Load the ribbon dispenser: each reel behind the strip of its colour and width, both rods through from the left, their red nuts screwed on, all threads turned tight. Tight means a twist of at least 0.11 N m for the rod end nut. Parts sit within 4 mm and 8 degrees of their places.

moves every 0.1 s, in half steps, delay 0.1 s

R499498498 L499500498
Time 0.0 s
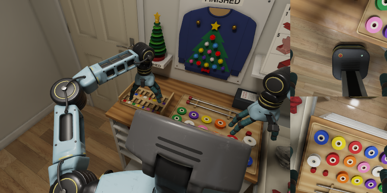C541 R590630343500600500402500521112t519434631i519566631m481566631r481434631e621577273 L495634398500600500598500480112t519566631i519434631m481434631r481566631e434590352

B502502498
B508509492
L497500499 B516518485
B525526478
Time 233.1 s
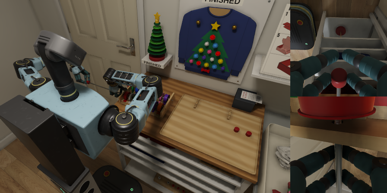C541 R445693476501593538454534418000t519494630i519507631m481507630r481493630e504629408 L381691511537591480549500587003t519512629i519493628m481483631r481518631e327626454

hold
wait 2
Rt500501500i500498499m500499499r500501500
Rt500495500i500504500m500505500r500495501
Rt500488501i500511501m500512501r500488501
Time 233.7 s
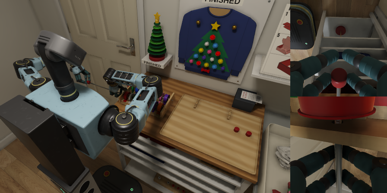C541 R445693476501593538454534418000t519494631i519507631m481507630r481493630e504629408 L382691511537591480549500587003t519512629i519493628m481483631r481518631e327626454

Rt500486501i500513501m500513501r500486501
R501498497t500490500
Ri500506500
Rr500498500
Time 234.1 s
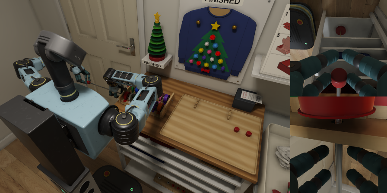C541 R445693476501593538454534418023t519480631i519519632m481519631r481480631e504629408 L382691511537591480549500587003t519512629i519493628m481483631r481518631e327626454

hold
R501490497
R501474497
R501456497 L504498495
R501444497 L511498491
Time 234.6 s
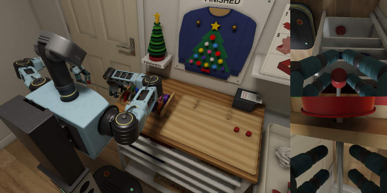C541 R445691476501593538454534418026t519479631i519521631m481521631r481479631e504628408 L382691511537591480549500587003t519512629i519493628m481483631r481518631e327626454

R504432495496500500500 L521498485
R511420491491500501500 L534498479
R527422484487500501500 L541498475
R550436470487500501500 L545498473
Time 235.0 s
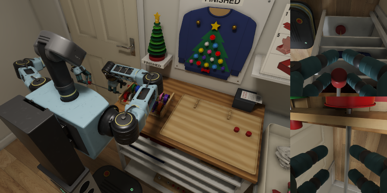C541 R446681476501593536454532417026t519479631i519521631m481521631r481479631e505623408 L385691509537591480549500587003t519512629i519493628m481483631r481518631e327626454

R570460458486502499500t500488500i500512500m500512500r500488500 L545498471
R583480453486502499500t500480500i500520500m500520500r500480500 L547498470
R589492449487502501500 L545498471
R590498448487500501500 L545498473
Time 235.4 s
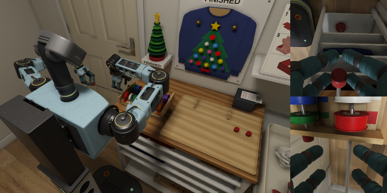C541 R458672469501596528453525415052t519465631i519534632m481533632r481467632e515619401 L393691504537591480549500587003t519512629i519493628m481483631r481518631e328626455

R591502446487500501500 L545498473
R591502446486502499500 L546498472
R591502446486502499500e535502465 L545498471e514494512
R591502446486502499500e552502443 L545498471
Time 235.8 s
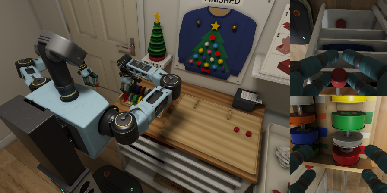C541 R471672462501598521453519414065t519459631i519541631m481540631r481460631e524620395 L400691500537591480549500587003t519512629i519493628m481483631r481518631e329626456

R593502445487500501500e550502440 L545498473
R593500445487500501500 L545498473
R591502446487502501500 L546498472
R589500447486502499500 L546496472
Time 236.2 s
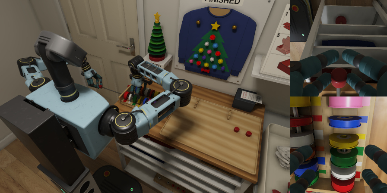C541 R486672453500599514452512413065t519459631i519541631m481540631r481459631e533620384 L408691496537591480549500587003t519512629i519493628m481483631r481518631e331624458

R589502447486502499500 L545498473
R590502448486500499500 L545498471
R585508451487500501500 L545498471
R572520457488500500500 L545498471
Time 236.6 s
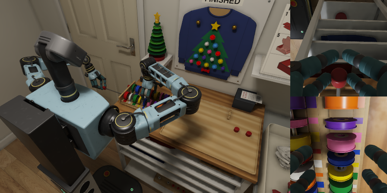C541 R503673443500600505452505413065t519459631i519541631m481540631r481459631e540621372 L416691491537591480549500587003t519512629i519493628m481483631r481518631e334624461

R552534467491502501500 L545498473
R533544478 L545498473
R519550489 L545498473
R508550493499500498500 L544498472
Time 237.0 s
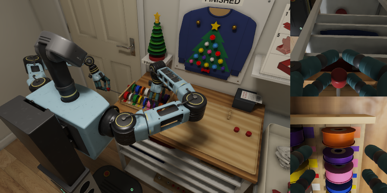C541 R512677438499600501451500413065t519459631i519541631m481540631r481459631e542623367 L423691488537591480549500587003t519512629i519493628m481483631r481518631e337624463

R502544496 L544496472
R499536498 L546496472
R499532498t500505500i500496500m500495500r500505500 L546496472
R499528498 L545496471
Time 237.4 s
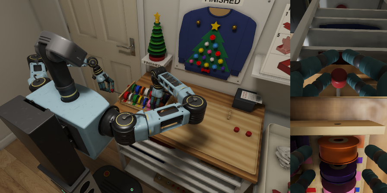C541 R513685438500600500451500413065t519459631i519541631m481540631r481459631e542626367 L431691483537591480549500587003t519512629i519493628m481483631r481518631e341624465

R501522497t500505500i500496500 L540496474
R501512497t500505500i500495500m500495500r500505500 L532498479
Rt500505500i500495500m500495500r500505500 L523498484
Rt500499500i500499500m500500499r500500499
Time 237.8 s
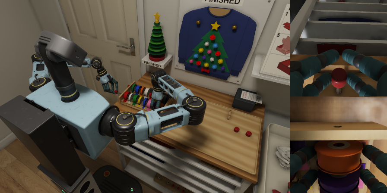C541 R513689438500600500451500413055t519465631i519537631m481536631r481464631e542628367 L438690479537591480549500587003t519512629i519493628m481483631r481518631e347624468

Rt500503500i500495499m500495499r500505499
Rt500507499i500490498m500489498r500511498
R499500498t500510499i500486498m500485498r500515498
hold
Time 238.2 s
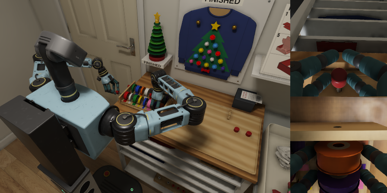C541 R513690438500600500451500413054t519465631i519535631m481535631r481465631e542628367 L439690478537591480549500587003t519512629i519493628m481483631r481518631e347624468

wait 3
R499500498 L499498498
R497500499 L498498501
hold
hold
L499498498
